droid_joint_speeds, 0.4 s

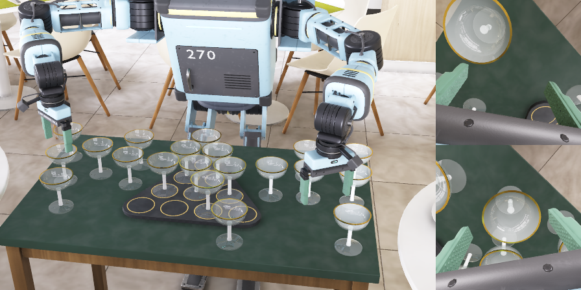R joints 124 71 -110 106 -92 77 -107, 461 -412 142, 0 -1 -100, -61 -79 1, 106. L joints 119 39 -106 60 99 -78 49, 634 361 145, 0 0 -100, 49 -87 0, 106. Torso joints 404. Base. Camera 1906 310 960, -87 -15 -48, -17 99 -1

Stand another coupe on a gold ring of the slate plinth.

[-0.01, 0.01, -0.01, -0.01, -0.01, -0.01, -0.02, 0.03, -0.08, -0.06, 0.01, -0.60, 0.12, -0.04, -0.24, 0.03, -0.001, 0.000, 0.000, 0.000]
